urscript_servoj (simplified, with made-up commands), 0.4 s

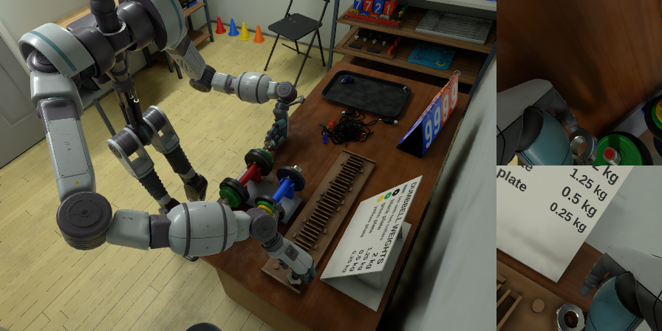R joints 80 37 -97 82 38 -50 70, 807 -166 67, 0 0 -100, 100 -3 0, 39, tips 21 17 153, 22 99 154, 9 54 93. L joints -3 25 16 103 81 -94 82, 431 280 78, 1 -100 0, -17 0 99, 26, tips 23 -25 153, 23 -87 154, 9 -56 78. Torso joints 552. Base. Camera 990 -549 1090, -42 50 -75, 82 56 -9
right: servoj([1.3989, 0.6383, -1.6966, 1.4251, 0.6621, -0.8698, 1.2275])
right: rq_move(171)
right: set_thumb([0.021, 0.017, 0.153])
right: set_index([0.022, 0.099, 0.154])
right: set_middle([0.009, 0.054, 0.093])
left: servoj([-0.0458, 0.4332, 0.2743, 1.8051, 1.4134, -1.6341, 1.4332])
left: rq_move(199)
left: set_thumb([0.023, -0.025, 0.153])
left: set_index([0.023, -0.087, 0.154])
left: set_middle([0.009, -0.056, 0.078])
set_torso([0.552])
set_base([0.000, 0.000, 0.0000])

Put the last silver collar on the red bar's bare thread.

right: servoj([1.3724, 0.6153, -1.7135, 1.3757, 0.6335, -0.8299, 1.2493])
left: servoj([-0.0459, 0.4333, 0.2753, 1.8068, 1.4145, -1.6342, 1.4336])
left: rq_move(232)
left: set_thumb([0.027, -0.065, 0.141])
left: set_index([0.029, -0.049, 0.141])
set_base([0.000, 0.000, 0.0001])
